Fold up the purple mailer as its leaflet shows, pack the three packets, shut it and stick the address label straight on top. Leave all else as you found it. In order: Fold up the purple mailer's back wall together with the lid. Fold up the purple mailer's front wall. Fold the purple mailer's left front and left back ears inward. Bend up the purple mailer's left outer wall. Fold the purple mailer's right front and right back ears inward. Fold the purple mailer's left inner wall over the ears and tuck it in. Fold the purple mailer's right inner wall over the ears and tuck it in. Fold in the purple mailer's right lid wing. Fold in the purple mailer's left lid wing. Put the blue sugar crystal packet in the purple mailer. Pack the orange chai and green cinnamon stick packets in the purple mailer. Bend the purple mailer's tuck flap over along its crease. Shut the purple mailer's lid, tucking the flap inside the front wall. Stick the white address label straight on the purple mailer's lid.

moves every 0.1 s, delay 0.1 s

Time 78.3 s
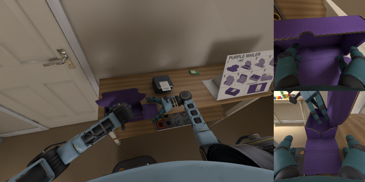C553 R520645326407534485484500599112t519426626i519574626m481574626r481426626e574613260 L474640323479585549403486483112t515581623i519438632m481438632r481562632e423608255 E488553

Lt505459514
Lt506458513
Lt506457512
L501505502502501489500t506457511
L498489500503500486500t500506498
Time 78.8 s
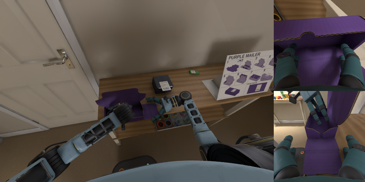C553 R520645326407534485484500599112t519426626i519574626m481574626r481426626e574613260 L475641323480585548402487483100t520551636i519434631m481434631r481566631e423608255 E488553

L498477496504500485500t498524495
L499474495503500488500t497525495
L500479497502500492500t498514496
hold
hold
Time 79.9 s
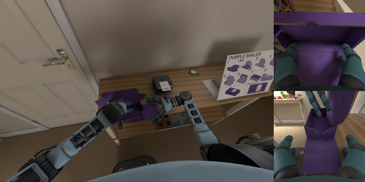C553 R520645326407534485484500599112t519426626i519574626m481574626r481426626e574613259 L475634322496586552402505483112t518566631i519434631m481434631r481566631e418608250 E488553

L499532502
L499532502500500502500
L499526501
L500521501
L500517501
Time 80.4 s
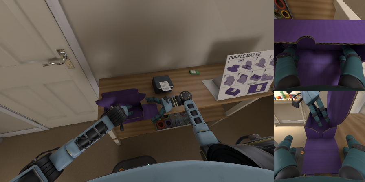C553 R520645326407534485484500599112t519426626i519574626m481574626r481426626e574613259 L475645323493586551402502483112t518566631i519434631m481434631r481566631e419609249 E488553

L500514500
L499512500
Lt502498501
hold
Lt503497502
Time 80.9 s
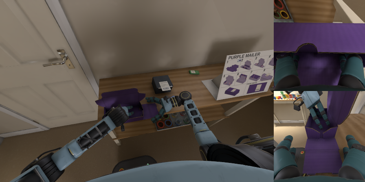C553 R520645326407534485484500599112t519426626i519574626m481574626r481426626e573613260 L475647324492585551402502482112t516568630i519434631m481434631r481566631e419609250 E488553

L497511501500500499500
Lt504496502
L497511501
R502492500501499502500t500511505i500489505m500488505r500511505 L497507501500500500500t503493501i500506500m500505500r500495500
R508477498504498506500 L497500500
R512471494511498506500t500510504i500489504m500489504r500510504 L496495499500499501500t502495501m500505500r500495500
R513478488522497500500t500512501i500489502m500489502r500510502 L494492498i500506502m500502500r500499500
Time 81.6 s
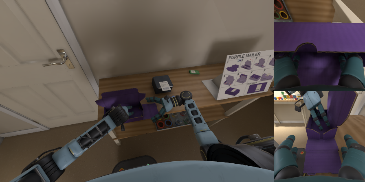C553 R521643326407532485483498599112t519434630i519567630m481567630r481432629e574613259 L475647324491586550402500482112t517567630i519433629m481438631r481563631e420609250 E488553

R512490483533498494500t500512500i500487500m500487500r500514500 L494494497t501487503i500519505m500515503r500485503
R510499480540498490500t500511500i500488500m500488500r500513500 L495500497t500480503i500530504m500528503r500472503
R509504480543498488500t500511500i500489500m500489500r500512500 L496507498t500481503i500529503m500528503r500471503
R508507481543498487500t500512500i500489500m500488500r500512500 L498512499t500507498i500490498m500490498r500510498
R508508482543499486500t500511500i500488500m500488500r500512500 L497515500t500514497i500483497
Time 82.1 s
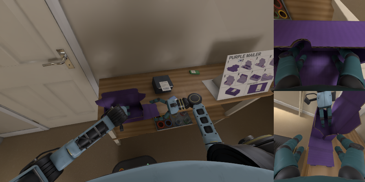C553 R526638320410543498479458588085t519450631i519551631m481551631r481449631e579612245 L473646323491586551402500481078t518548634i519454634m481460634r481540634e419609249 E488553

R507509482543499486500t500511500i500489500m500489500r500512500 Lt501516496i500480495r500522496
R508509482543499486500t500512500i500489500m500489500r500512500 L499514500t501510496i500479494
R509509483543499486500t500512500i500488500m500488500r500512500 Li500479494
R510509483544499486500t500512500i500488500m500488500r500512500e481479443 Lt502504499i500483495m500498499
R509510482544499485500t500511500i500488500m500488500r500512500e476477447
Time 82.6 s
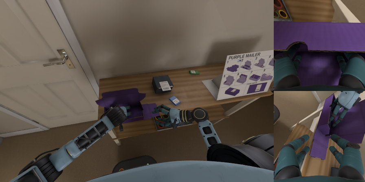C553 R529642314419552527465420549051t519468631i519535631m481535631r481466631e578608223 L473647324491586551402501481108t517563629i519439630m481441632r481560631e418609249 E489553

R507511482542499486500t500506500i500493500m500493500r500505500 Lt503500501
R507514483540499486500t500504500i500494500m500494500r500505500 Lt503499501i500499500
R505522487533500488500t500503499i500496499m500497499r500503499 Lt504498501i500502501
R503533493523500490500t500506498i500491498m500491498r500509498 Lt504497501i500505502
R500540499513500493500t500500499i500498500m500498500r500503500 Lt504497502i500507503
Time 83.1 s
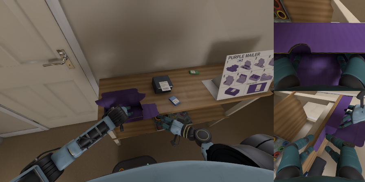C553 R533647307428543555448414499029t519479631i519523631m481523631r481476631e568600205 L473648324489586551402499481112t517564630i519429627m481440631r481560631e419609250 E488553

R497540506t500498500 Lt505496502i500509504
R495532513502500497500t500497501 Lt505495502i500511504
R494520520i500501500 Lt505494502i500513505
R495509521 Lt505493502i500515505
Li500517506
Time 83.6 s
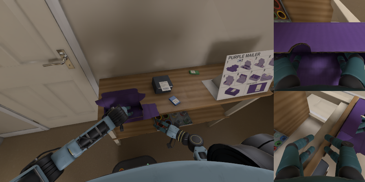C553 R532661310431540560443418489026t519479631i519521631m481521631r481479631e564604210 L473648324489586551402499482112t518564630i519430628m481440631r481560631e419609250 E488553

R498500507499500499500 Lt505492502i500519506
R498500502 Lt505491502i500521506
Lt504490502i500523506
Lt504489503i500524506
Lt504489503i500525506
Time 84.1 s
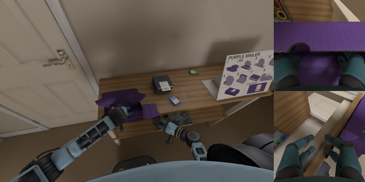C553 R532662313431541560442419490026t519479631i519521631m481521631r481479631e564606213 L473647324490586551402499483112t519564630i519432628m481440631r481560631e419609250 E488553

Lt504488503i500526506
R499500501 Lt504487503i500526505
Li500527505
Lt504486503i500527505
Li500526504
Lt503487503
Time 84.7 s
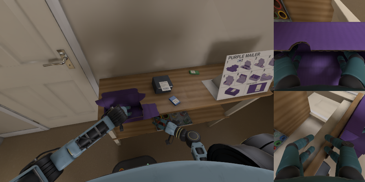C553 R532662314431541560442419490026t519479631i519521631m481521631r481479631e564606213 L473647324491586551402500482106t519561630i519439631m481440631r481560631e418609250 E488553

Li500525504
Lt503488503
R498499502
R497490502 Lt502489503
R496480502
R495472501 Lt502490503i500521503
R493469501e500493490 Lt502491503
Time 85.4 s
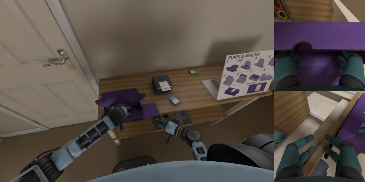C553 R531658314431541560442419490026t519479631i519521631m481521631r481479631e564605212 L473647324490586551402500482100t519558632i519442631m481440631r481560631e418609250 E488553

R490470504e498496493
R487473508 Lt502492502i500519503
R487476515499498500500m500503500 Li500517503
R488479522497495501500 Lt502493501i500516503
R491481528494492502500m500504501 Lt502494501i500515503
